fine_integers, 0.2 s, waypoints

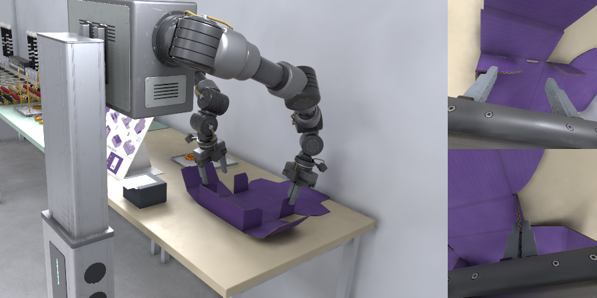R 557 -180 62, -22 9 -97, -3 -100 -9, 2. L 419 62 101, 29 -1 -96, 96 -3 29, 77. Base. Camera -568 -1089 716, 63 71 -32, 76 -65 6
55663,-17993,6228,-30325,240,3438,202,41871,6234,10065,20921,20363,2994,7736,0,0,0

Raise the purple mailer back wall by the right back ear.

55119,-18034,6528,-30590,214,2182,1,41894,6195,9684,20827,20324,3032,7779,-1,0,5
